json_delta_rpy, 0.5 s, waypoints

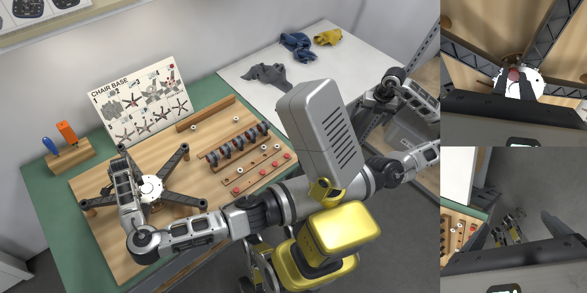R 300 -380 257, 0 0 -100, -57 -82 0, 110. L 337 557 117, 0 0 -100, 99 14 0, 24. Base. Camera -231 401 1124, 55 -18 -81, -31 -95 -1

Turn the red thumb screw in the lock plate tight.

{"right": {"position": {"x": 0.0, "y": -0.1, "z": -0.1}}, "left": {"rotation": {"roll": 0.0, "pitch": 0.0, "yaw": -27.7}, "grip": 0.00}}
